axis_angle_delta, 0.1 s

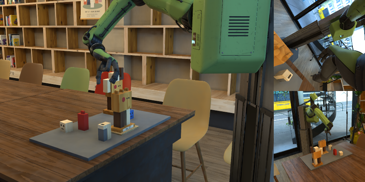R 399 -325 261, 18 50 -84, -79 58 18, 54, tips 15 12 125, 23 81 126, 6 81 126, -10 40 66. Base. Camera 380 850 470, -9 -97 -21, -100 9 0

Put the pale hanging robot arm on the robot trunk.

position: 0.0 0.0 -2.2; rotation: 0.82 0.57 0.03 0.3; gripper: 5.4; thumb: 0.0 0.0 0.0; index: 0.0 0.0 0.0; ring: 0.0 0.0 -0.1
base: 0.0 0.0 0.0
